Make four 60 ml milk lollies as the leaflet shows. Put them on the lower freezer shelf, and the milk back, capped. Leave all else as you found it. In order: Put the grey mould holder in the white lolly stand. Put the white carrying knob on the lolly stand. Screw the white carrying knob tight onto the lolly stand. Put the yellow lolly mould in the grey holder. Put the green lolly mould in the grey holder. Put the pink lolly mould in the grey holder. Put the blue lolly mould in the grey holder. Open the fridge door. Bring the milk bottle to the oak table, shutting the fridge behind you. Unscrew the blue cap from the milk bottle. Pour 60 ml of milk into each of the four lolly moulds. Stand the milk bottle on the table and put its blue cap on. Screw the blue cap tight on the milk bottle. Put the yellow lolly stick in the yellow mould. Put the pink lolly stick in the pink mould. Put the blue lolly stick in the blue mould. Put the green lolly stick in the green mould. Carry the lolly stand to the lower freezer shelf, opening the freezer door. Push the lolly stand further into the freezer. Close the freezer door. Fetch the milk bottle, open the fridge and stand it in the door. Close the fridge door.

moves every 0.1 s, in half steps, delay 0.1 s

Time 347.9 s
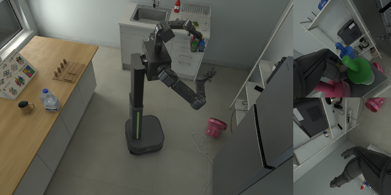C550 R673809590554448566548583527075t512495604i520583605m505583605r492534555l482533550e615798487 L640780652519598499402519504010t513477605i513445605m505462553r491464547l482465543e560775702

B509496483
B509497484
B509497485
B508497486
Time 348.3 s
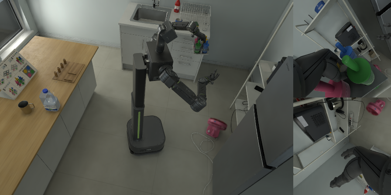C550 R678809581558448563550583524075t512495604i520583605m505583605r492534555l482533550e615798481 L648780645518598498402519509010t513477605i513445605m505462553r491464547l482465543e573775699

B507497487
B506498489
B504499492
B503499495
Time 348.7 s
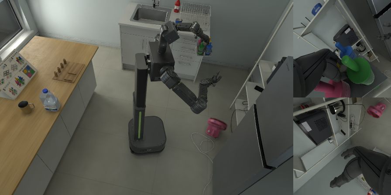C550 R681809575560448561550583522075t512495604i520583605m505583605r492534555l482533550e614798478 L654780640518598497403519513010t513477605i513445605m505462553r491464547l482465543e579775697

B502499497
hold
B501500497
Lt500487496 B503499495
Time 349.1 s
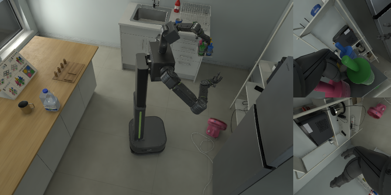C550 R682809574560448560551583522075t512495604i520583605m505583605r492534555l482533550e614798477 L655780639518598497403519514010t513477605i513445605m505462553r491464547l482465543e581775696

B504498492
B506498490
B507498488
B508497486
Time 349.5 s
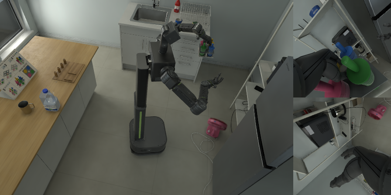C550 R684809569562448558551583520075t512495604i520583605m505583605r492534555l482533550e614798474 L659780635518598497403519516010t513477605i513445605m505462553r491464547l482465543e588775694

B508497485
B509497484
B509497484
B509496484
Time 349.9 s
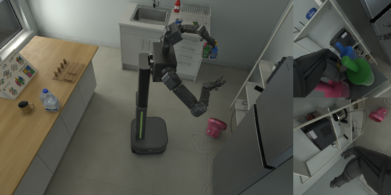C550 R687809562564448556552583518075t512495604i520583605m505583605r492534555l482533550e613798470 L665780629518598496404519520010t513477605i513445605m505462553r491464547l482465543e595775691

B509497484
B508497485
B507497487
B506498489
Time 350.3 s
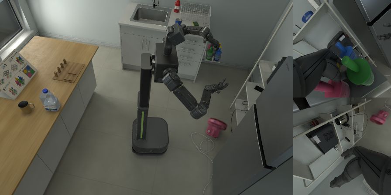C550 R690809554567448553553583515075t512495604i520583605m505583605r492534555l482533550e612798466 L672780622518598495405519525010t513477605i513445605m505462553r491464547l482465543e604775687

B505499491
B504499493
hold
B501499499
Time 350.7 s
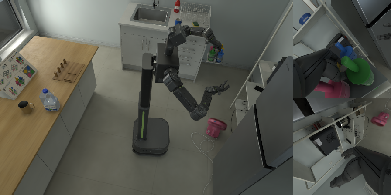C550 R692809549569448551553583514075t512495604i520583605m505583605r492534555l482533550e611798463 L675780618518598495406519528010t513477605i513445605m505462553r491464547l482465543e610775685

B501499498
B503499495
B504499493
B505498491
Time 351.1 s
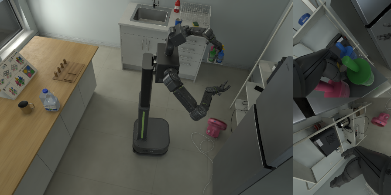C550 R692809547569448550554583513075t512495604i520583605m505583605r492534555l482533550e611798462 L676780616518598494406519529010t513477605i513445605m505462553r491464547l482465543e612775684

B506498488
B508497486
B509497485
B509497485
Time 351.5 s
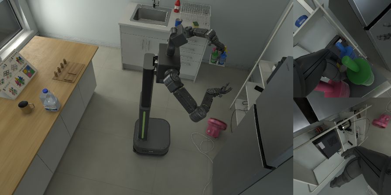C550 R695809540571448547554583511075t512495604i520583605m505583605r492534555l482533550e610798458 L682780610517598494407519532010t513477605i513445605m505462553r491464547l482465543e621775679

B509497484
B509497483
B509497484
B508497485
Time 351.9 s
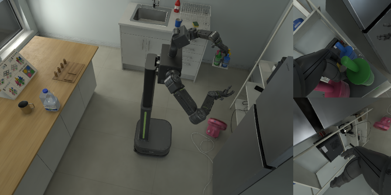C550 R697809531573448544554583509075t512495604i520583605m505583605r492534555l482533550e608798453 L687780601517598493409519537010t513477605i513445605m505462553r491464547l482465543e630775674

B507497487
B507497488
B506498490
B504499493
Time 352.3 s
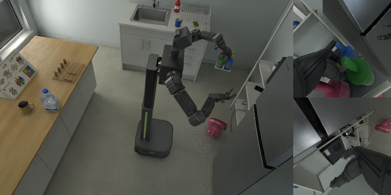C550 R698809525575448541555583507075t512495604i520583605m505583605r492534555l482533550e607798451 L691780595517598492410519540010t513477605i513445605m505462553r491464547l482465543e635775671

B502499496
hold
B501500498
B502500496
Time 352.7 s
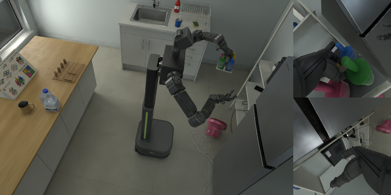C550 R699809522575448540555583506075t512495604i520583605m505583605r492534555l482533550e606798449 L693780592517598492411519541010t513477605i513445605m505462553r491464547l482465543e638775669

B504499494
B505498491
B506497489
B507497487
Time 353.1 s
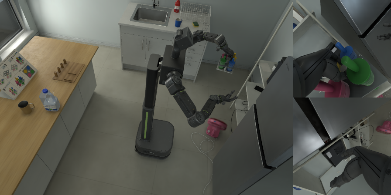C550 R699809519576448538555583505075t512495604i520583605m505583605r492534555l482533550e606798448 L695780590517598492412519543010t513477605i513445605m505462553r491464547l482465543e642775667

B509497485
Lt502487496i501510497 B509497484
B509497484
B509497484
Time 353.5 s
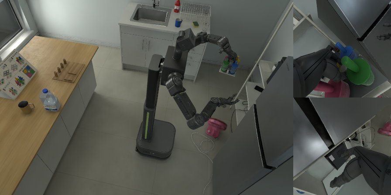C550 R701809510578448535555583502075t512495604i520583605m505583605r492534555l482533550e604798444 L699780581516598491414519547010t513477605i513445605m505462553r491464547l482465543e649775661

B509497484
B508497485
B508497486
B507497488
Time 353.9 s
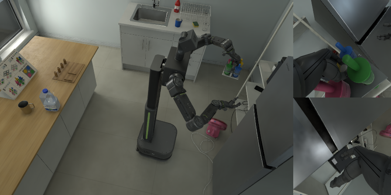C550 R701809502579448531555583500075t512495604i520583605m505583605r492534555l482533550e601798440 L703780572516598490416519551010t514477604i513445605m505462553r491464547l482465543e657775654

B506498490
B504499492
B503499495
hold
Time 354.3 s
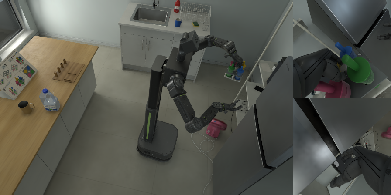C550 R702809495580448528555583498075t512495604i520583605m505583605r492534555l482533550e599798437 L706780566515598490418518554010t514477604i513445605m505462553r491464547l482465543e663775649

B502499496
B505498490
Lt500488497 B509497484
B511496480
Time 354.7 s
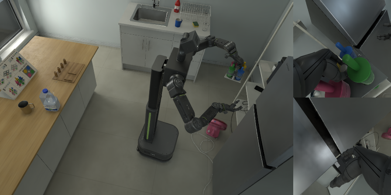C550 R701809493581448527555583497075t512495604i520583605m505583605r492534555l482533550e598798436 L706780564515598489419519555010t514477604i513445605m505462553r491464547l482465543e665775647

B512496479
B511496481
B507497487
hold
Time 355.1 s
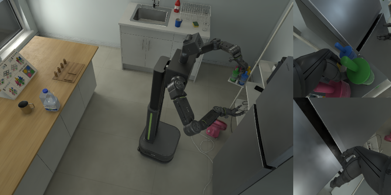C550 R702810480583448522555584494075t512495604i520583605m505583605r492534555l482533550e595798430 L712781550514598489423518561010t513477605i513445605m505462553r491464547l482465543e676775636

hold
hold
hold
hold
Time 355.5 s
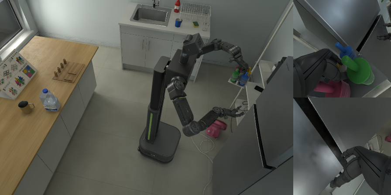C550 R701809480582448522555583493075t512495604i520583605m505583605r492534555l482533550e594798430 L711780550515598488423519561011t513477605i513445605m505462553r491464547l482465543e676775637

hold
hold
hold
hold
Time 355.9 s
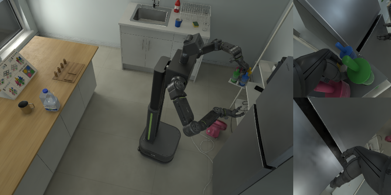C550 R702809479583448522555583493075t512495604i520583605m505583605r492534555l482533550e594798430 L712781549514598488423518561011t513477605i513445605m505462553r491464547l482465543e676775636

hold
hold
hold
hold
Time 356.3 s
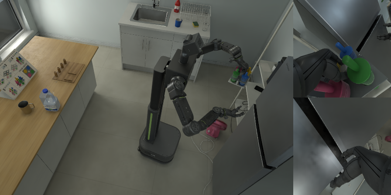C550 R701809480582448522555583493075t512495604i520583605m505583605r492534555l482533550e595798430 L711780550515598488423519561011t513477605i513445605m505462553r491464547l482465543e676775636

hold
hold
hold
hold
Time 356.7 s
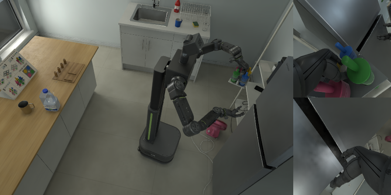C550 R701809480582448522555583493075t512495604i520583605m505583605r492534555l482533550e594798430 L711780550514598488423519561011t513477605i513445605m505462553r491464547l482465543e676775636

hold
R512498497
R530498493
R557498490500498500500
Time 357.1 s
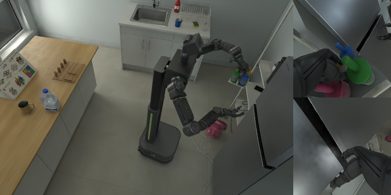C550 R702809480582448522555583493075t512495604i520583605m505583605r492534555l482533550e595798430 L711780550515598488423519561011t513477605i513445605m505462553r491464547l482465543e676775636

R579500487
R584500487
R577500486
R562498488
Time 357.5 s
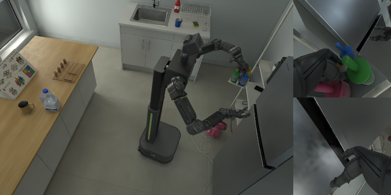C550 R715809478582447523555583494075t512495604i520583605m505583605r492534555l482533550e603799434 L711780550515598488423519561011t513477605i513445605m505462553r491464547l482465543e676775636

R552496488
R545498489
R543498488 Lt499487496
R541498488
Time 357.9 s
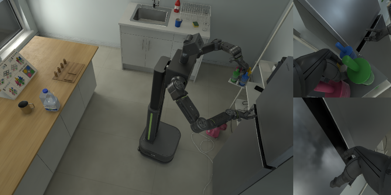C550 R726809476582447523555583494075t512495604i520583605m505583605r492534555l482533550e610799439 L711780550515598488423519561011t513477605i513445605m505462553r491464547l482465543e676775637

R537498490t500501500m500499500
R529498491501500497500
R517496494502498495500t500502500i500498500m500498500
R508494499502498490500t500504501m500498500 Lt502488497
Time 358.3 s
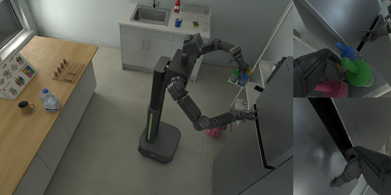C550 R733809474582447523555583494074t512496605i520583605m505583605r492534555l482533550e615800443 L712780550515598488423519561010t511477604i513445605m505462553r491464547l482465543e676775636

R501494497502498486500t501511501i499495501m500494500r500500499l500500499
R497492499503496483500t500503500i500497500m500497500r500500501l500500501
R497492499503496481500t500506500i500496500m500496500r500500499l500500499
R499488503503496481500t500497499i500501499r500500501l500500501
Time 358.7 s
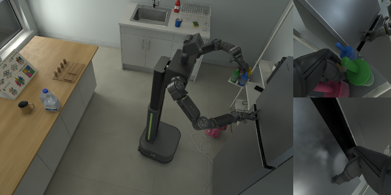C550 R735808474577441523561579496062t513504605i520579606m505578605r492534555l482533549e614808447 L711780550514598488423519561010t512477605i513445605m505462553r491464547l482465543e676775637

R497496497502498484500t500499499i500500499m500499500
R495500494502500486500t500506500i500497500m500495500r500500499l500500499e496574585
R491502491t501517499i500491500m500491499r500500497l500500498e498558575
R493500494t500499500i500498500m501500500r499500500l500500501e501536552
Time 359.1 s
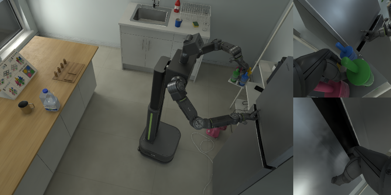C550 R735807474571434525569573499060t513504605i520577605m505575605r492534555l482533550e613820458 L711780550514598488423519561011t512477605i513445605m505462553r491464547l482465543e676775637

R494500496501502497500r500500501l500500501e502516530
Rt499490500m500505501
Rt500496500
Ri500501500 Lt502487496
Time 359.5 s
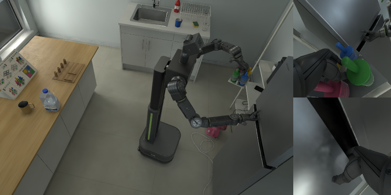C550 R735808473569432524570571499058t513504605i520575605m506575605r492534555l482533550e613825464 L712780550514598488423519561011t512477605i513445605m505462553r491464547l482465543e676775636

hold
hold
hold
R494494501
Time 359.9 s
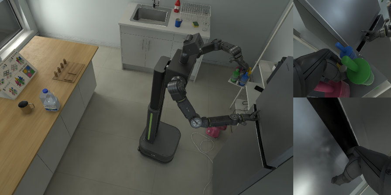C550 R735808473569432523571571499060t513503605i520576605m505576606r492534555l482533550e613825465 L711780550514598488423519561010t513477604i513445605m505462553r491464547l482465543e676775637

hold
R494494501
hold
hold
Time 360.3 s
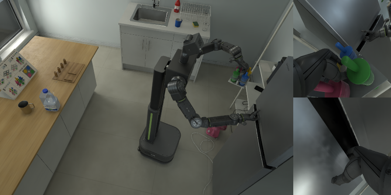C550 R735807473569432523571571499060t513503605i520576605m505576606r492534555l482533550e613825464 L711780550514598488423519561010t513477604i513445605m505462553r491464547l482465543e676775637

hold
R491496500
R489496500
R483494501
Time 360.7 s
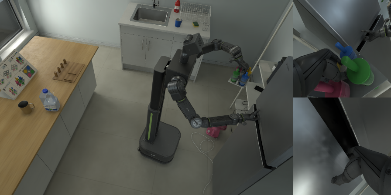C550 R734807473569432523571571499060t513503605i520576605m505576606r492534555l482533550e612824463 L712780550514598488423519561010t513477604i513445605m505462553r491464547l482465543e676775637

R479492503
R476490504
R474490505
R469492503500498500500
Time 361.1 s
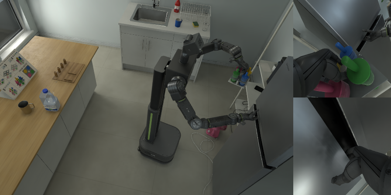C550 R732807474569432523570571499061t513503605i520577605m505576606r492534555l482533550e610823459 L712780550514598488423519561010t513477604i513445605m505462553r491464547l482465543e676775637

R460496505500496500500i499496501
R442500506500494500500i499493501m500498499
R418504508500492500500i499490502m499495499
R391506507500490500500i498487502m498492499
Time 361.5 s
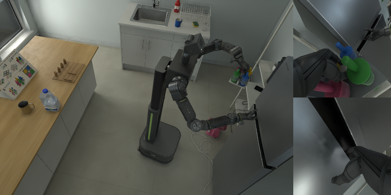C550 R728807474568431524571571500068t513503605i521583604m507583606r492534555l482533550e603822451 L713781550514598488423518561010t513477604i513445605m505462553r491464547l482465543e676774637

R377502504500488500500i499488501m498491499
R381498498500488500500i499492500
R386498494500488500500m500501500
R387500487500488500500
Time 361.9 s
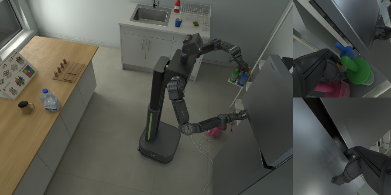C550 R709808475567432528570571504057t513503605i520573605m505573605r492534555l482533550e591822444 L710780550515598488423519561010t513477604i513445605m505462553r491464547l482465543e675775637

R383500484499488498500i500502500
R380496477498490496500i501505500
R377496469498490496500i501505500
R378496462498490496500i501503500
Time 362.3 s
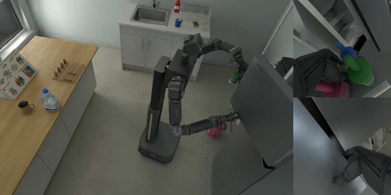C550 R690809472566432532569572509059t513503605i520574605m505575605r492534555l482533550e570826444 L712781550514598488423518561010t513477604i513445605m505462553r491464547l482465543e676775637

R381498454499490498500i500501500
R387500448499490498500
R391500441501490497500i499498500
R393500436500490496500
